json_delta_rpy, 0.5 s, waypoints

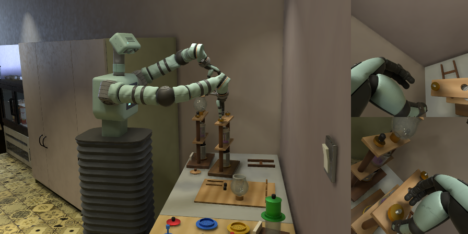R 579 -54 331, 0 0 -100, 1 100 0, 38, tips 13 14 105, 17 64 105, 4 64 105. L 537 67 475, -1 1 -100, -83 -56 0, 37, tips 13 -15 104, 18 -64 105, 3 -64 105. Base. Camera 736 -1928 697, -20 96 -20, 98 20 -3

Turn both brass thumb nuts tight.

{"right": {"position": {"x": 0.0, "y": 0.3, "z": 0.1}, "rotation": {"roll": -0.1, "pitch": 0.0, "yaw": 0.0}, "grip": 0.48, "thumb": {"thumb_x": 0.1, "thumb_y": 0.1, "thumb_z": 0.0}, "index": {"index_x": 0.0, "index_y": 0.1, "index_z": 0.0}, "middle": {"middle_x": 0.0, "middle_y": 0.1, "middle_z": 0.0}}, "left": {"position": {"x": 64.6, "y": 43.4, "z": -114.1}, "rotation": {"roll": -0.4, "pitch": -0.1, "yaw": 33.8}, "thumb": {"thumb_x": 0.1, "thumb_y": 0.3, "thumb_z": 0.0}, "index": {"index_x": -0.1, "index_y": -0.2, "index_z": 0.1}, "middle": {"middle_x": 0.0, "middle_y": 0.1, "middle_z": 0.1}}, "base": {"forward": -0.2, "left": -0.1, "turn_left": 0.0}}
